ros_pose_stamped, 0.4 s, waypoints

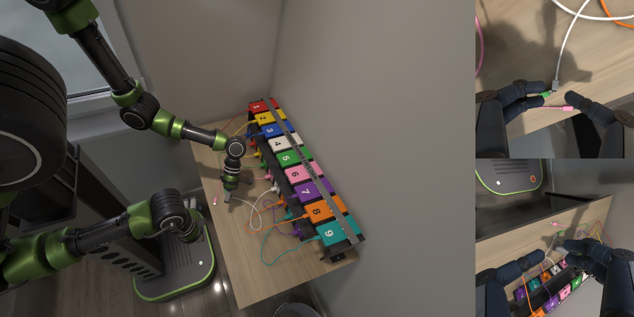R 231 -156 200, 24 53 -81, 0 84 54, 25, tips 0 -22 129, 12 20 130, -12 21 131. L 380 -40 45, 0 0 -100, -56 -83 0, 25, tips 0 22 129, 12 -21 131, -12 -21 131. Base. Camera 254 -455 910, 20 54 -82, 94 -33 1
right_pose: {position: {x: 0.2308, y: -0.1562, z: 0.1999}, orientation: {x: 0.034, y: 0.952, z: 0.282, w: 0.115}}
right_gripper: {position: 0.0253}
right_thumb: {thumb_x: 0.0000, thumb_y: -0.0218, thumb_z: 0.1295}
right_index: {index_x: 0.0115, index_y: 0.0204, index_z: 0.1304}
right_middle: {middle_x: -0.0115, middle_y: 0.0209, middle_z: 0.1310}
left_pose: {position: {x: 0.3801, y: -0.0401, z: 0.0453}, orientation: {x: 0.956, y: -0.293, z: -0.001, w: 0.002}}
left_gripper: {position: 0.0254}
left_thumb: {thumb_x: 0.0000, thumb_y: 0.0217, thumb_z: 0.1294}
left_index: {index_x: 0.0115, index_y: -0.0206, index_z: 0.1307}
left_middle: {middle_x: -0.0115, middle_y: -0.0209, middle_z: 0.1308}
base: {forward: 0.0000, left: 0.0000, turn_left: 0.000}

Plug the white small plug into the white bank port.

right_pose: {position: {x: 0.2308, y: -0.1562, z: 0.2000}, orientation: {x: 0.034, y: 0.952, z: 0.282, w: 0.116}}
right_gripper: {position: 0.0256}
right_thumb: {thumb_x: 0.0000, thumb_y: -0.0221, thumb_z: 0.1294}
right_index: {index_x: 0.0115, index_y: 0.0205, index_z: 0.1303}
right_middle: {middle_x: -0.0115, middle_y: 0.0210, middle_z: 0.1309}
left_pose: {position: {x: 0.3792, y: -0.0403, z: -0.0055}, orientation: {x: 0.953, y: -0.303, z: -0.001, w: 0.001}}
left_gripper: {position: 0.0253}
left_thumb: {thumb_x: 0.0000, thumb_y: 0.0213, thumb_z: 0.1293}
left_index: {index_x: 0.0115, index_y: -0.0208, index_z: 0.1306}
left_middle: {middle_x: -0.0115, middle_y: -0.0210, middle_z: 0.1307}
base: {forward: 0.0001, left: 0.0000, turn_left: 0.000}
